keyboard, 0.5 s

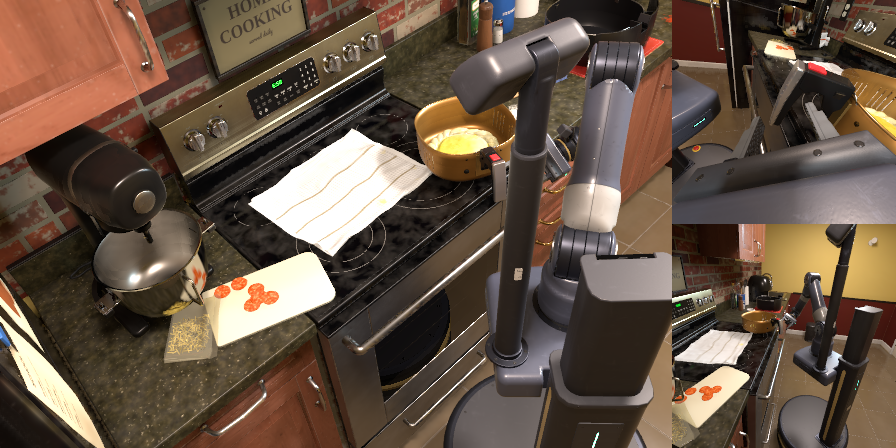R 309 1011 1128, -92 27 -29, -39 -48 79, 62. Camera 2010, -10 70 71, 99 14 0

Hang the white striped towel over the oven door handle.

> d4 w1
